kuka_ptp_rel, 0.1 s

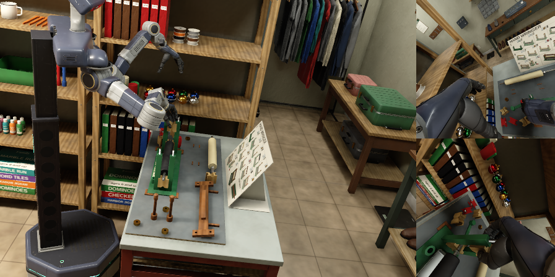R joints 49 75 -105 111 46 -45 -3, 475 -83 183, 41 -16 -90, 32 95 -2, 25, tips 15 27 124, 21 67 125, 4 67 125, -12 65 122, -27 65 109. L joints -69 83 47 96 -72 -98 -17, 484 15 434, 0 0 -100, -100 0 0, 96, tips 15 12 123, 21 -106 124, 4 -106 125, -13 -107 122, -28 -104 102. Torso joints 667. Base. Camera -187 -1861 1114, 40 79 -46, 91 -38 14

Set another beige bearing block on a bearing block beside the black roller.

R: PTP_REL {A1 1.20, A2 -4.03, A3 -2.13, A4 1.14, A5 -10.09, A6 -1.20, A7 1.63}
R: GRIP(10.0)
